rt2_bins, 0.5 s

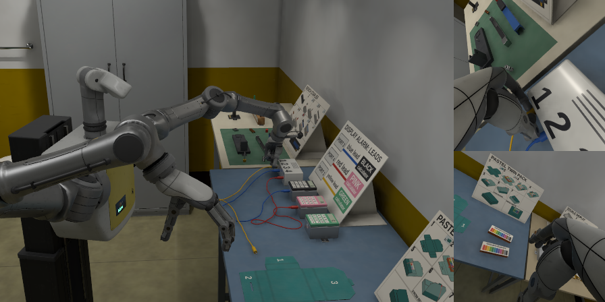R 441 -448 379, 0 0 -100, 100 0 0, 104, tips 9 -10 133, 25 112 135, 6 113 135, -11 113 131. L 531 752 30, -10 -29 -95, 29 -92 25, 0, tips 18 -41 123, 19 -62 123, 7 -49 67, -11 -46 60. Base. Camera 618 -1275 886, -13 92 -36, 99 15 1

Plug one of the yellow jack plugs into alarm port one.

0 128 128 128 128 128 128 0 128 128 128 128 128 128 128 128 128 128 128 128 131 129 128 128 128 128 255 129 124 125 129 131 125 128 128 128 128 128 128 128 128 128
